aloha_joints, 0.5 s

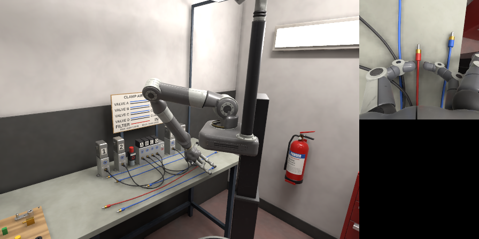R joints -18 73 -29 136 141 9 62, 228 -207 11, -30 -41 -86, -89 44 10, 16, tips 0 -21 156, 30 124 157, 0 19 160, -30 125 157. Torso joints 990. Base. Camera -36 1106 720, 29 -92 -27, -95 -30 2
[-0.306, 1.277, -0.506, 2.375, 2.457, 0.150, 1.074, 0.11, 0.000, -0.021, 0.156, 0.030, 0.124, 0.157, 0.000, 0.019, 0.160, -0.030, 0.125, 0.157, 0.990, 0.000, 0.000, 0.000]

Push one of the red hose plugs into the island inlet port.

[-0.285, 1.283, -0.490, 2.357, 2.448, 0.127, 1.075, 0.05, 0.000, -0.020, 0.157, 0.030, 0.125, 0.157, 0.000, 0.011, 0.160, -0.030, 0.124, 0.156, 0.989, 0.000, 0.000, 0.000]
